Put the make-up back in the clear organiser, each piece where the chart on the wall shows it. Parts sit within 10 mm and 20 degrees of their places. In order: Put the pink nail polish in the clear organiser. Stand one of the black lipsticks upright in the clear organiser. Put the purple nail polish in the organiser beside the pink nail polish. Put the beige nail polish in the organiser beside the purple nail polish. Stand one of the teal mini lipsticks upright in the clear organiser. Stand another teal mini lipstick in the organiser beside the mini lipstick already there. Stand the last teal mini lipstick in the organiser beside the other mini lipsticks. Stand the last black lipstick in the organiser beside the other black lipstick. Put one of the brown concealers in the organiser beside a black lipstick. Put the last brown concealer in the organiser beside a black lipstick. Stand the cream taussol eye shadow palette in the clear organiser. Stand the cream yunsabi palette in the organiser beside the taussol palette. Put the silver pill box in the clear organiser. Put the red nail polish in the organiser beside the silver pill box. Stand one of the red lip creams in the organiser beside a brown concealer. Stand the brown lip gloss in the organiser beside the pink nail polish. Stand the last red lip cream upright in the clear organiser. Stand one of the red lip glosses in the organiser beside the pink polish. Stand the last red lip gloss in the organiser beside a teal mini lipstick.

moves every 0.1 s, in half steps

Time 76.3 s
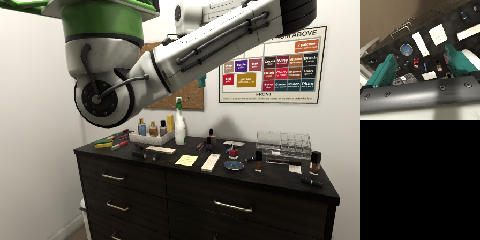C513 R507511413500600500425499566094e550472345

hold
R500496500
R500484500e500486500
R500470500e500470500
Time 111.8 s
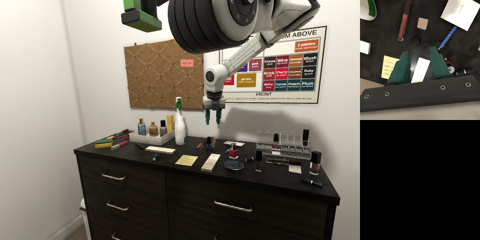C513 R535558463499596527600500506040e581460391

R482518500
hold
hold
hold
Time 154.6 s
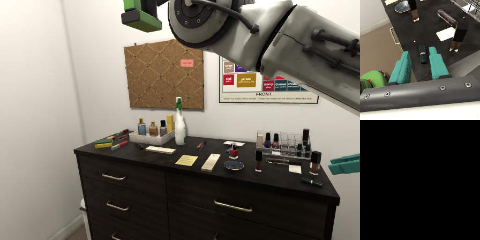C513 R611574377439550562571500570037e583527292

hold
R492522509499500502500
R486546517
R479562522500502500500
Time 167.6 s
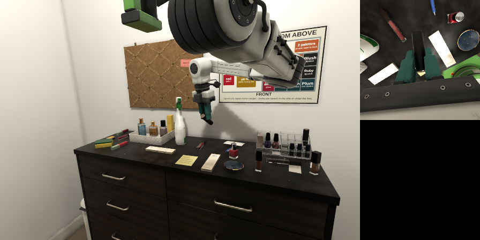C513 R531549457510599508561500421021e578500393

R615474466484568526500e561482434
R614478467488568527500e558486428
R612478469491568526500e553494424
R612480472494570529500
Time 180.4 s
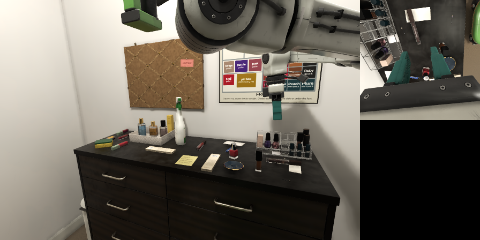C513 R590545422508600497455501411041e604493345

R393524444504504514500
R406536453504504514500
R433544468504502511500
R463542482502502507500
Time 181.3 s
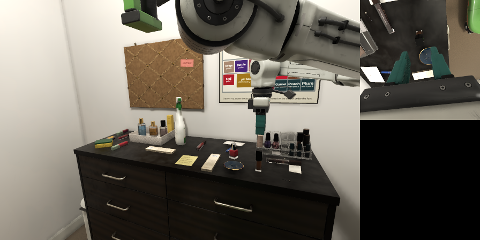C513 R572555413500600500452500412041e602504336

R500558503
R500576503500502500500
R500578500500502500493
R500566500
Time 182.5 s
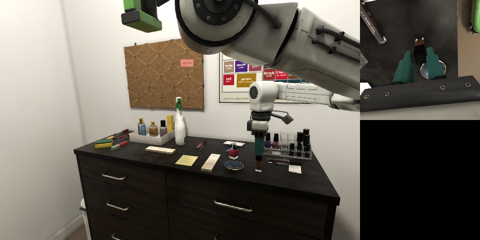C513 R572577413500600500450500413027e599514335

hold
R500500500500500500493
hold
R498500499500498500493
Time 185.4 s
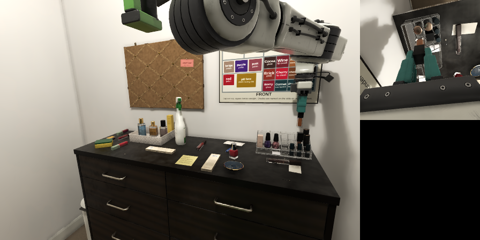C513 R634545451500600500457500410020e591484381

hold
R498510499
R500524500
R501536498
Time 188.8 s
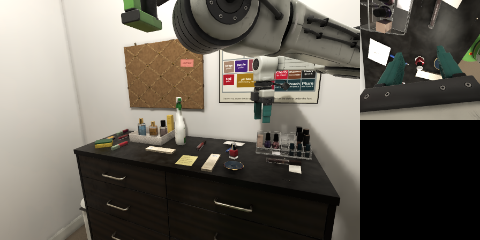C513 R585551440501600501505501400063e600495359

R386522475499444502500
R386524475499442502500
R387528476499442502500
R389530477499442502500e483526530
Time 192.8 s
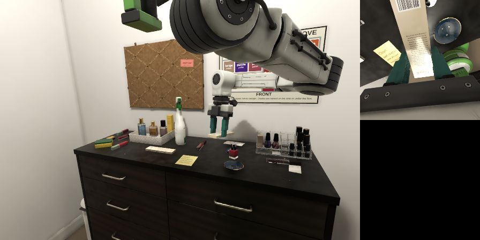C513 R537564436489599489573500431043e590505374

R576424537479564525500
R580428536483570527500
R585434535487572531500
R587438536492574535500
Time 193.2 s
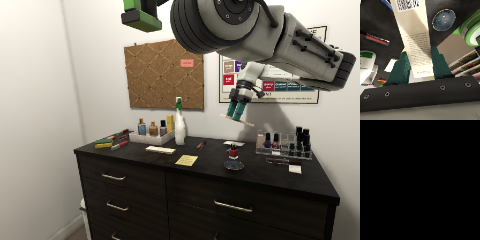C513 R557547445460591490524500403043e593502371

R588444535496576536500
R588448535500576537500
R591454535506576536500
R594458534510576535500
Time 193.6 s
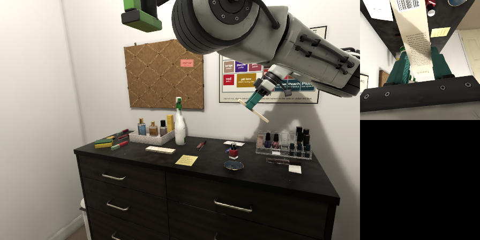C513 R576536453439576521468500405043e596505362

R595462533516576534500
R596466531521576531500e499552439
R599472528525578526500
R602474525528578523500
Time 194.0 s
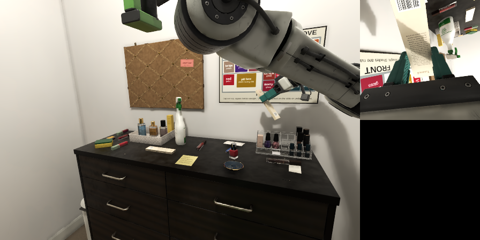C513 R597530459448556564422500438043e596515350

R606480523533576520500
R607486519535576514500
R608494515538578508500
R609500507539578504500
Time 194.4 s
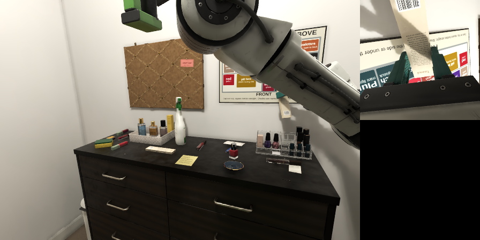C513 R621527463490532594401500489043e591528338

R607516501538576498500
R600532493535572493500
R577550486528560492500
R550562484521544491500
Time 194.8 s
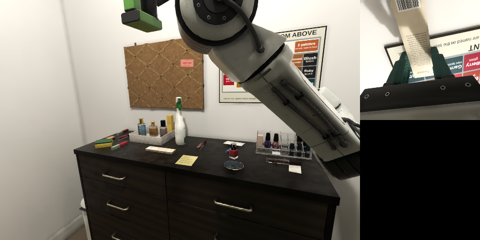C513 R640535461536509593407499536043e580542335

R522560487511524493500
R505548491505510497500
R498524496
hold
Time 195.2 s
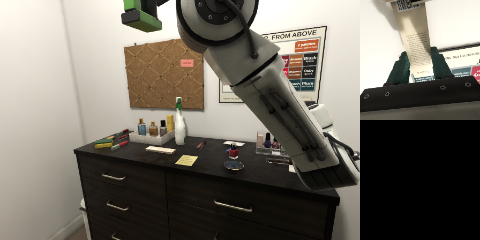C513 R642544459543505590410499543042e572550337

R497498500498500499500
hold
hold
hold
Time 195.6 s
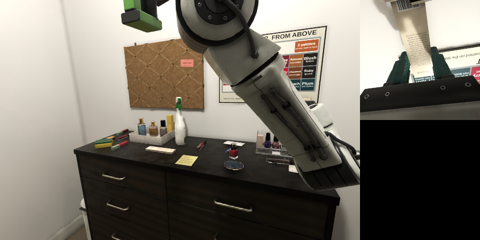C513 R642544459543506590410500543042e572550337

R499498502501500498500
R497500503
R497510503
R499520502
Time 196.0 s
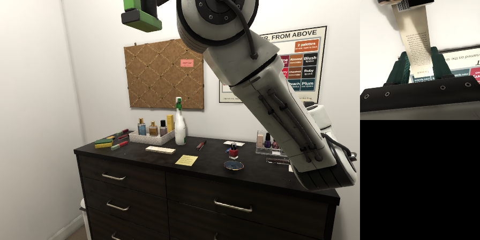C513 R642545459543505590410500543042e571551338

R500532503
R502538504
R502540504
R502538501
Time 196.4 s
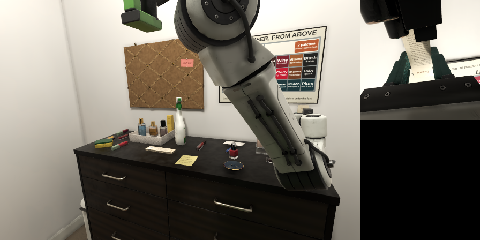C513 R642553460543505590410500543042e564555343

R502528501
R500518500
R500508500
R500504500500500500517
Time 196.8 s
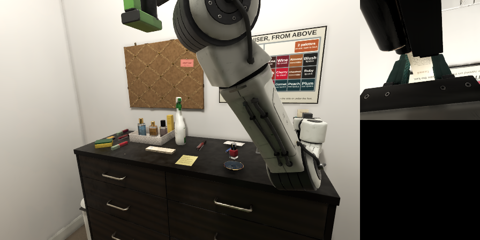C513 R642557460543505590410500543042e561556346

R500502500
hold
hold
hold
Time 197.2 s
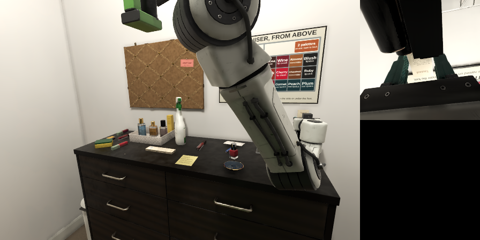C513 R642557460543505590410500543048e561556346

hold
hold
hold
hold
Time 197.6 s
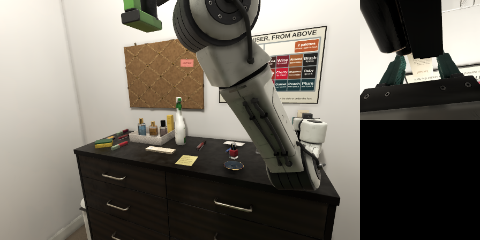C513 R642557460543505590410500543059e561556346

hold
hold
hold
R493480484
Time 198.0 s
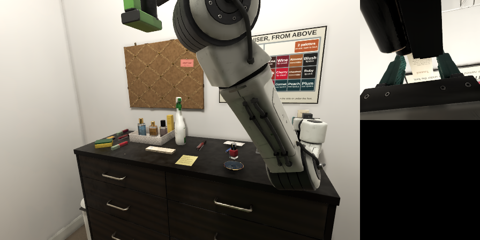C513 R642557460543505590410500543059e561556346

R480460468500498500504
R461456459496486502500
R433466465489470504500
R401478475481452505500
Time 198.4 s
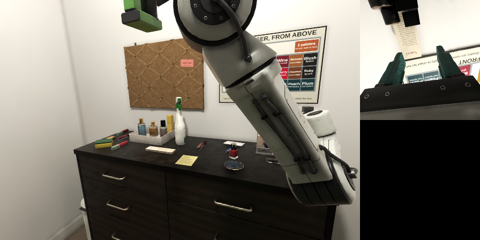C513 R631549452530510595405501530063e566555332

R371488486475438505500
R358498496473434504500
R355502501475434502500
R354508506476436498500
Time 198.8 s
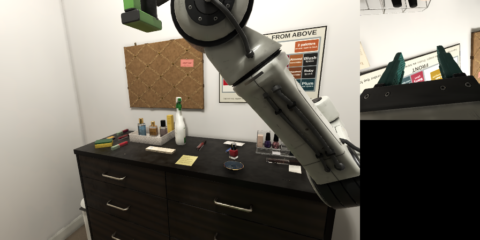C513 R602549452485528595401500485063e572550325

R356510507478440495500
R359514507480444493500
R361516507481446492500
R363518508484450492500
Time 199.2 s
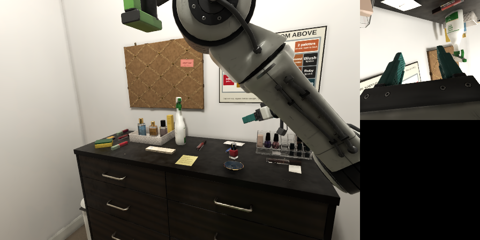C513 R573552453453543577415500448063e578545329

R366520510485452490500
R369522510488456490500e511486556
R370524511488460490500e504488561
R372526513489464491500
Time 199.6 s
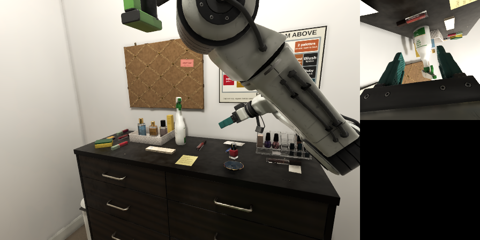C513 R545557456436553555435500424063e580542340

R376528514492466491500
R379532514493470489500
R378536515495474491500
R381538518497480495500
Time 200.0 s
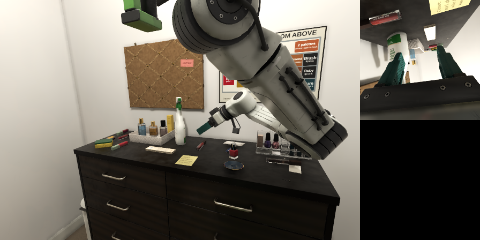C513 R522563458430560540451500413063e578540355

R387542520498486496500
R394546521
R407548521498498499500
R431544517
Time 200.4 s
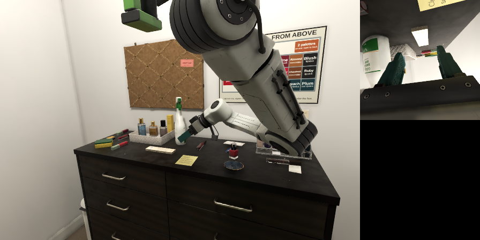C513 R497574463429562533457499410063e570542366

R456534512
R479518506
hold
hold
hold
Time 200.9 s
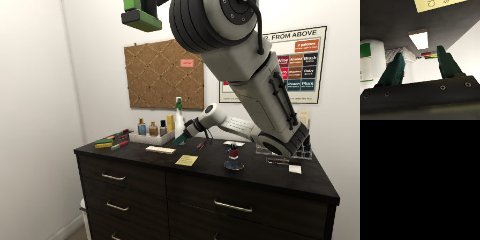C513 R493578464429562534457500410063e567543368

hold
R484518507
R467536514502500501500
R456548521
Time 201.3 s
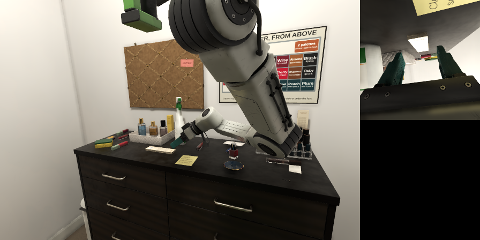C513 R489582466429561534457500410063e564545370

R458546522501500498493
R465540517
R475528511500500500493
R488514505
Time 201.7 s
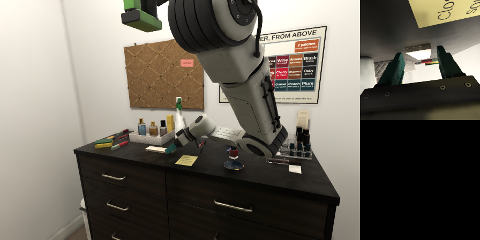C513 R482590469429562534457500410063e558547374

hold
R500500500500502500493
hold
hold
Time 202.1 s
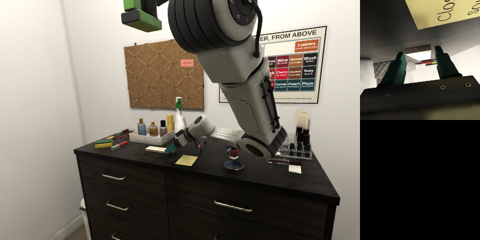C513 R482591469429561534457500410056e557547374

hold
R500498500500500500493
R500498500500500500493
R500498500501500498493
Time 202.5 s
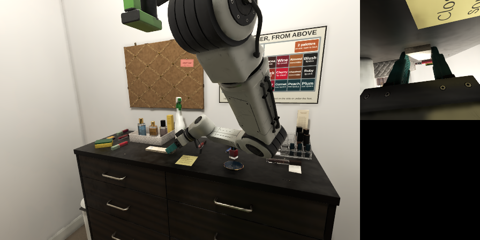C513 R482591469429561534456500410043e557547374

R500500500501500498493
hold
R500500500500500500493
R501496498
R504474498
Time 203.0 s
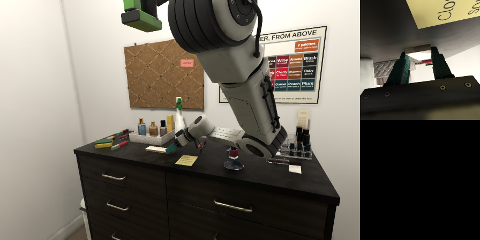C513 R482591469429562535457501410042e557547374

R511448499
R537430497e532482493
R565422491
R587424489498496499500
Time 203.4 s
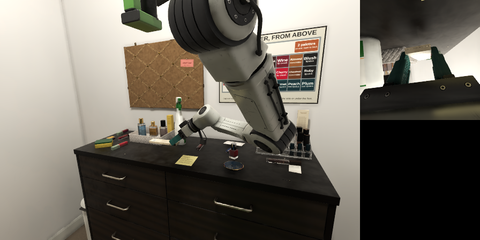C513 R489578469430562535456501410042e564543373

R598430486495490493500
R604436485495484488500
R609440485494480482500
R612446482492474478500
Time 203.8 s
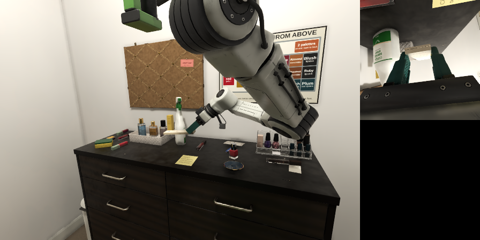C513 R511564466432569526466501406042e576531373

R615448481491472474500
R616450483493470471500
R618452481494468469500
R619454482496466468500
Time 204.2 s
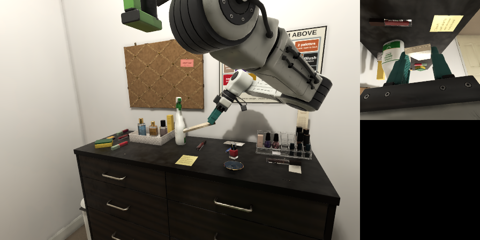C513 R536554462444583508487501401042e586513377

R621454484498464465500
R621456484500462463500
R623458483501462462500
R627458486505460463500
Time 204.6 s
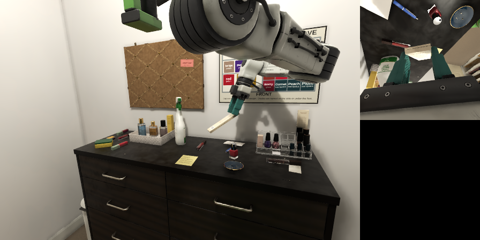C513 R558545459464593497511501401043e590495379

R628458487509458461500
R627460489512458461500e519446477
R627460489515458460500
R626462490518458463500
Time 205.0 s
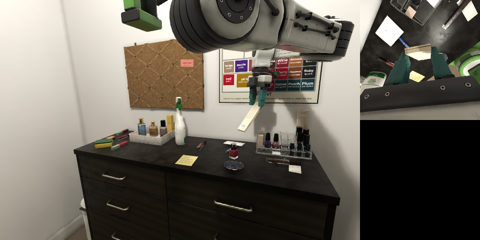C513 R589536456496600499544501410043e595482374

R627464492522458464500
R624466495527456465500
R620468496528456466500
R605472496526460472500
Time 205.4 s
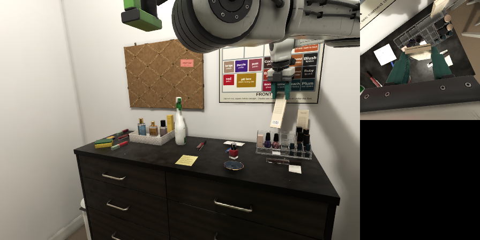C513 R615529455519596520570501429043e601477361

R586480497524468478500
R565488500520474485500
R550492500515480489500
R537494500512486492500
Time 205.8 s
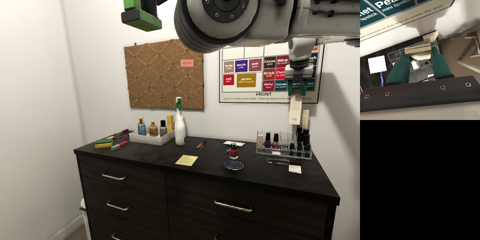C513 R631526455525589538583500445043e604479351

R528496498511490493500
R524498499509490495500
R521500500508490496500
R521504500508492496500
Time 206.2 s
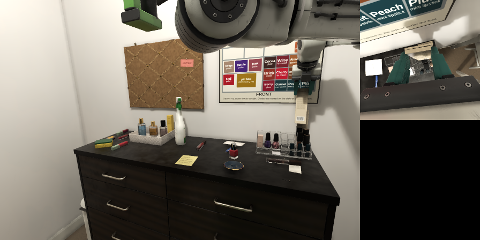C513 R636526455525585546588500452042e604482347

R521508500507492495500
R518512500507492495500
R513514500505494497500
R506510500
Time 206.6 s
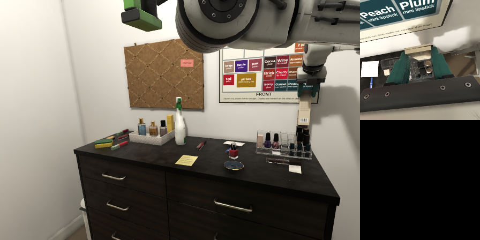C513 R640528455525582551590500456042e605486345

R501502498
hold
hold
hold
R499510502
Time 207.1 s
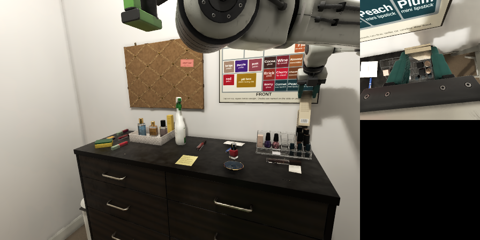C513 R640529455525582551590500457042e605486345

R499524502499500502500
R497536500
R498544499
R500550500
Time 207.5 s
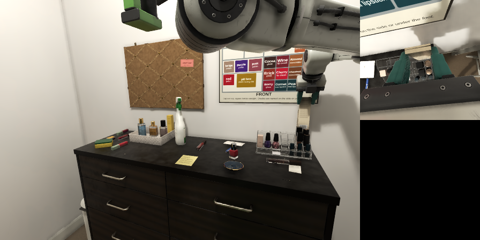C513 R640537455524583551590500457042e604490345

R502550501
R499548502
R500544500
R500532500
